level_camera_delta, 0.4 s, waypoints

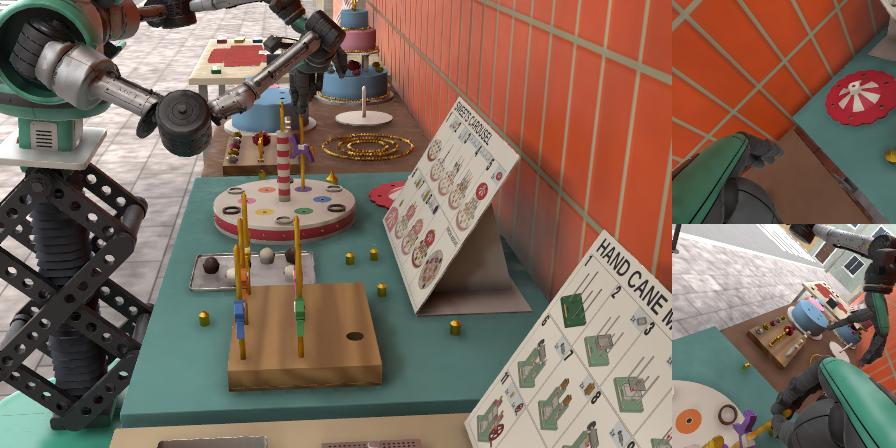R -77 388 1658, -4 99 13, -31 -13 94, 0, tips 16 43 122, 21 56 126, 6 59 126, -10 40 66, -21 39 60. L -46 364 1944, -1 100 1, -100 -1 9, 96, tips 15 12 123, 21 -106 124, 4 -106 125, -13 -107 122, -28 -104 102. Base. Camera 573, 0 37 93, 100 1 0

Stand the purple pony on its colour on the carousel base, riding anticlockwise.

R501520492500489500500t500504499i500498499m500498499r500500499l500500499 L500501500 B500500500
